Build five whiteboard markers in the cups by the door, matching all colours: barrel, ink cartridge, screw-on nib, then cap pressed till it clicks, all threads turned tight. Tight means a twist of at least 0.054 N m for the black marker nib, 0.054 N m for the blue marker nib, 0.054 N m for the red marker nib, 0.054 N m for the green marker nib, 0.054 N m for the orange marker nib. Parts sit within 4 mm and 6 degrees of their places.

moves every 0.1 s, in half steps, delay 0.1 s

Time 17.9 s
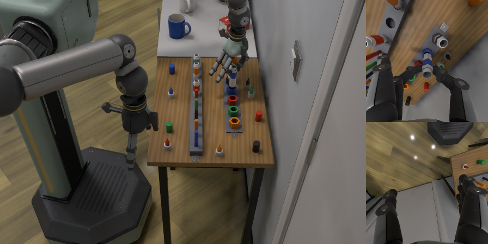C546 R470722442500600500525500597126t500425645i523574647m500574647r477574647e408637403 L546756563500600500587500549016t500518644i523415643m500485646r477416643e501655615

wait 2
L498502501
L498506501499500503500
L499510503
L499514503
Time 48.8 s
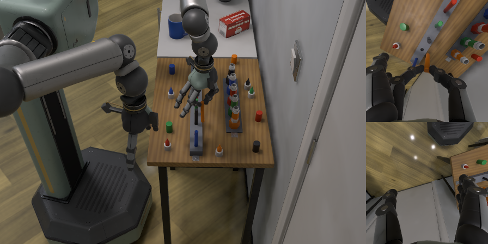C546 R470722441501600500525500597126t500425645i523574647m500574647r477574647e409637403 L519740507500600500589500545007t500513644i523419643m500488646r477414642e498643575

L581470537
L586482539
L584488538
L569494532
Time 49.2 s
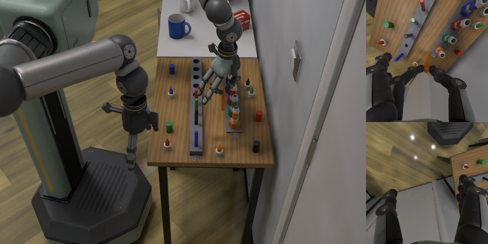C546 R470722441500600500525500597126t500425645i523574647m500574647r477574647e409636403 L535735513499600500590500544007t500513644i523422644m500488646r477414642e498642576

L552498525
L528498516
L514498510
hold
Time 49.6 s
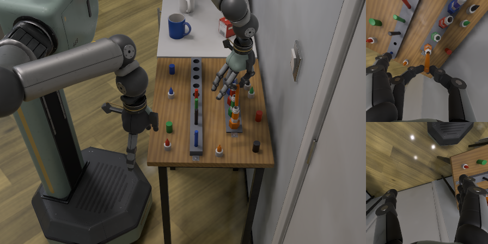C546 R470722441500600500525500597126t500425645i523574647m500574647r477574647e408636403 L545735518500600500590500544007t500513644i523422645m500488646r477414642e498644574

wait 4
L499498503
hold
hold
hold
L499502503499502503500
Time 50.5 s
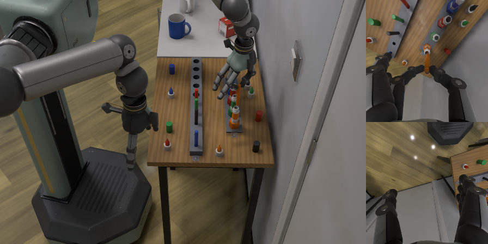C546 R470722441500600500525500597126t500425645i523574647m500574647r477574647e408636403 L546735518500600500590500544007t500513644i523422645m500488646r477414642e498644574

L499504504496502508500
L500508506496500508500
L500510506
L497510505
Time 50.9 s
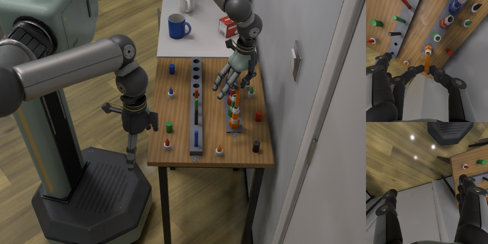C546 R470722441500600500525500597126t500425645i523574647m500574647r477574647e408636403 L546737518496600498590505544007t500513644i523422645m500488646r477414642e499646574

L497508503
L498510501
L498508501
L497504503
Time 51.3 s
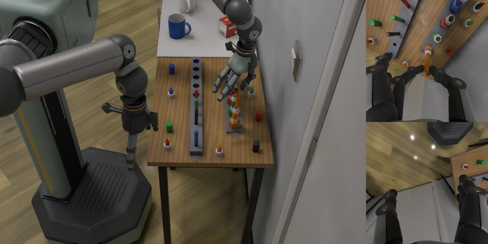C546 R470722441501600500525500597126t500425645i523574647m500574647r477574647e408636403 L546739518496600498590504544007t500513644i523422645m500488646r477414642e499647574

hold
hold
hold
L499512503
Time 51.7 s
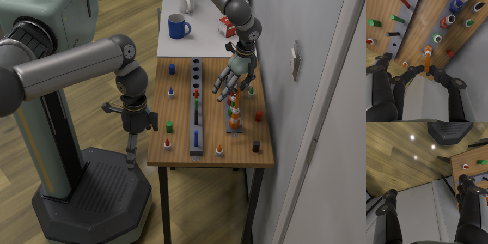C546 R470722441501600500525500597126t500425645i523574647m500574647r477574647e408636403 L546739518496600498590504544007t500513644i523422645m500488646r477414642e499647574

L499530503
L499550503
L499560503
L497560503
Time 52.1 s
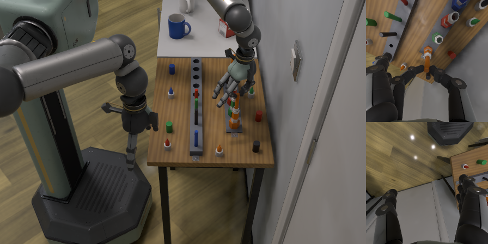C546 R470722441501600500525500597126t500425645i523574647m500574647r477574647e408636403 L546749518496600498590505544007t500513644i523422645m500488646r477414642e501653573

L497550503
L499536503
L499520503
L497510503
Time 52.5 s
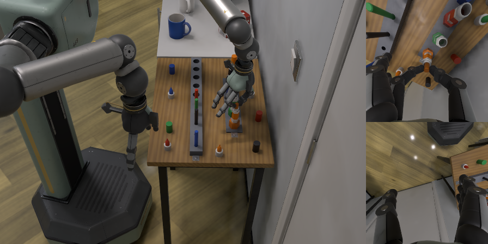C546 R470722441501600500525500597126t500425645i523574647m500574647r477574647e408636403 L546758518496600498590504544007t500513644i523422645m500488646r477413642e502659573

hold
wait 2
L499496503t500495498m500508497r500499499
Lt500499500m500501500r500499500
L499494503t500501500m500499500
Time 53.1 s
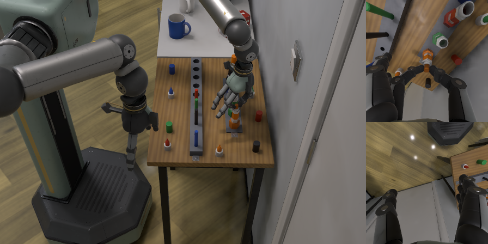C546 R470722441501600500525500597126t500425645i523574647m500574647r477574647e408636403 L546758518496600498590504544008t500513644i523422645m500488646r477414642e502659573

Lt500501500r500499499
L497496503t500501500m500500499
L497494503t500502500i500498499m500499500
L494480500t500506500i500497499m500495500r500497499
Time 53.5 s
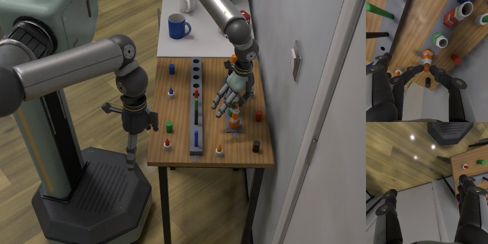C546 R470722441500600500525500597126t500425645i523574647m500574647r477574647e408636403 L546758518496600498590504544011t500515644i523422645m500486646r477414642e502658573

L485468494500502500500t500510500i500488494m500491500r500491494e494476494
L467466477500504500500t500511500i500486492m500490500r500489492
L448472462501506497500i500486492r500490492
L431482451501508497500i500487491
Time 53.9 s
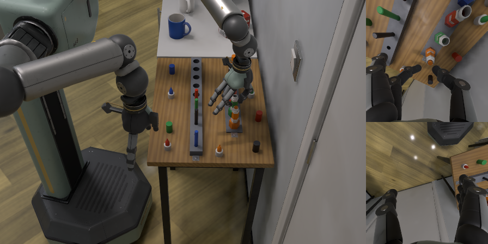C546 R470722441500600500525500597126t500425645i523574647m500574647r477574647e408636403 L541752515496600499591504542028t500523644i523411639m500478646r477407637e500653572

L426490446501508497500i500490492r500495496
L425496443501508497500r500496497
L425500444499508498500i500496496r500496497
L426506446499508498500i500498498r500496497
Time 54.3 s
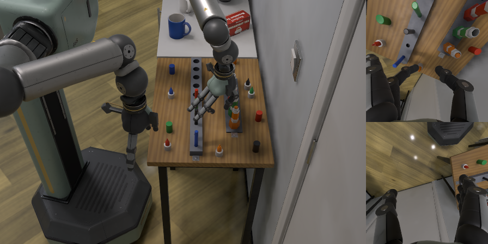C546 R470722441500600500525500597126t500425645i523574647m500574647r477574647e409636403 L526750502498600500593502536034t500527644i523402633m500475646r477403634e498651566

L426512448499508498500r500496496
L443518460501506497500r500496496
L462524473500504500500i500498498r500497497
L479520486500504500500
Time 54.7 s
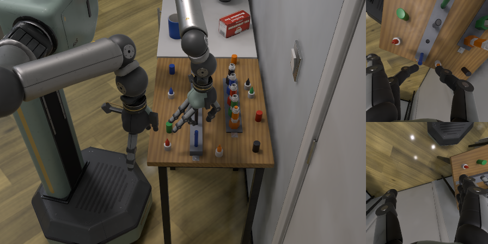C546 R470722441501600500525500597126t500425645i523574647m500574647r477574647e409636403 L512754492500600501595500532034t500527644i523403634m500475646r477399630e496654559

L491514497
Li500496497
hold
hold
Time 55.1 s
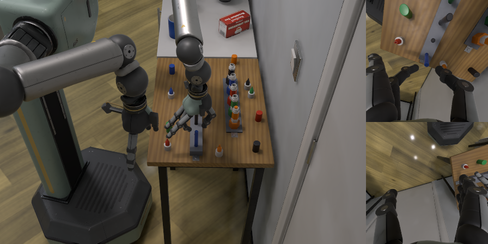C546 R470722441500600500525500597126t500425645i523574647m500574647r477574647e409636403 L510756490500600501595500530034t500527644i523404635m500475646r477398629e496655558

Li500496496
Li500496496
hold
Li500497498
hold
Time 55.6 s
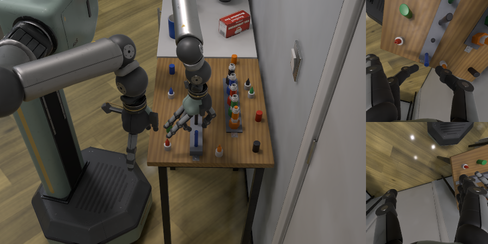C546 R470722441500600500525500597126t500425645i523574647m500574647r477574647e409636403 L510756490500600500595500530034t500527644i523401633m500475646r477398629e496655558

Li500496496
hold
L499500503t500499500i500498498m500501500
L496508501t500496500m500505500e498504494
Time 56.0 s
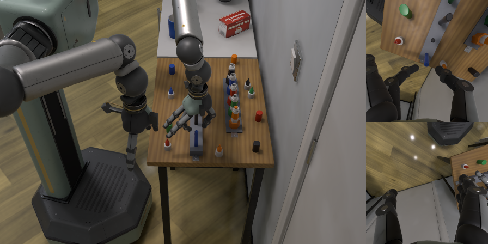C546 R470722441501600500525500597126t500425645i523574647m500574647r477574647e409636403 L510756490500600500595500530034t500527644i523398629m500475646r477398629e496655558

L496516501t500492500m500508500e498506492
L496520501t500489500m500511500
L499520503t500489500m500511500
L499516503t500499500i500501501m500503499
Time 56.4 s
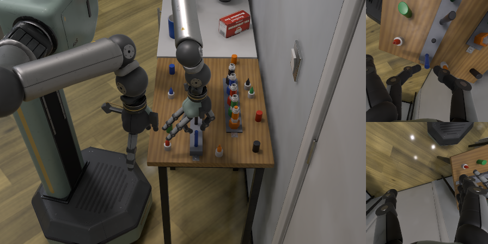C546 R470722441500600500525500597126t500425645i523574647m500574647r477574647e409636403 L510760490500600501595500530018t500519645i523397629m500483646r477398629e496657557

L499510503t500495499i500504503m500509497r500503503
L499504503t500499500i500500501m500502500r500499500
Lt500496500m500502501
Lt500499500m500501500r500500499
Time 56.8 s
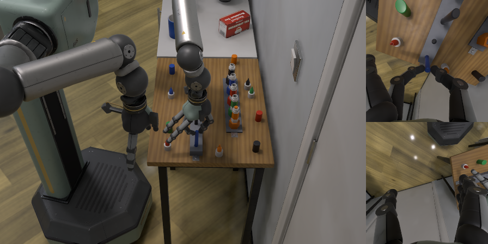C546 R470722441500600500525500597126t500425645i523574647m500574647r477574647e409636403 L510762490500600501595500530010t500516644i523400631m500489645r477398630e496658556

Lt500495498i500503503m500509496r500502502
Lt500491496i500506505m500516492r500505504
Lr500506505
L499496503t500490496i500506505m500516493r500507506
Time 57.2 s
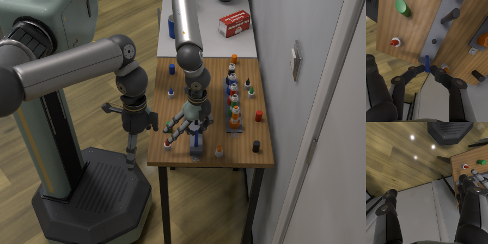C546 R470722441501600500525500597126t500425645i523574647m500574647r477574647e409636403 L510762490500600500595500530007t500515644i523402633m500489645r477402633e496658556

L499488503i500506505r500506505
L497476503i500507505r500505504
L497462503i500507505r500504503
L500450506
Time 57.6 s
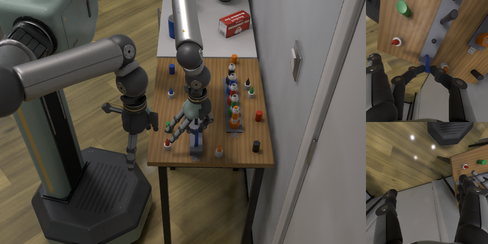C546 R470722441500600500525500597126t500425645i523574647m500574647r477574647e409636403 L510759490500600500595500530007t500514644i523409638m500490645r477409639e496655557

L509432522i500504503m500515493
L519424544
L530432568500502500500i500501501
L537450583i500499499e508460571
